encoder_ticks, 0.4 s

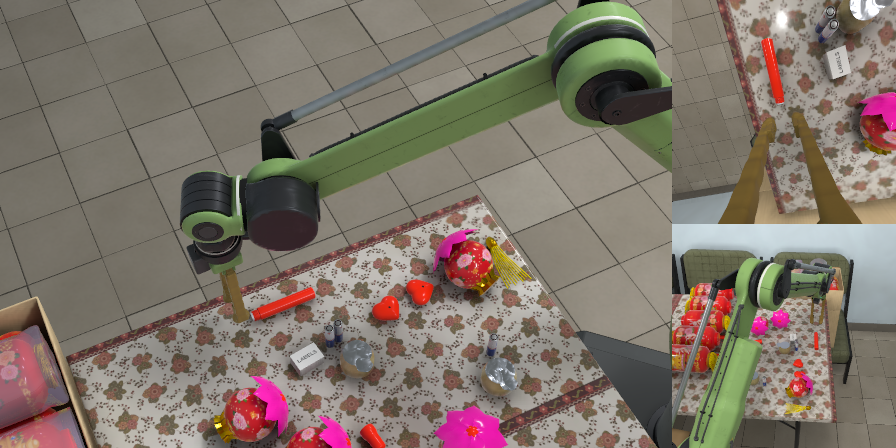R joints -23 45 120 -1 92 -22, 824 318 72, -4 -3 -100, -71 71 0, 25. Torso joints 138. Camera 368 1065 1430, 21 -56 -80, -94 -34 -1
1792,2559,3411,2033,3096,1792,25,138

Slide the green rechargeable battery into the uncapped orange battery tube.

1809,2452,3419,2091,2958,1771,83,138
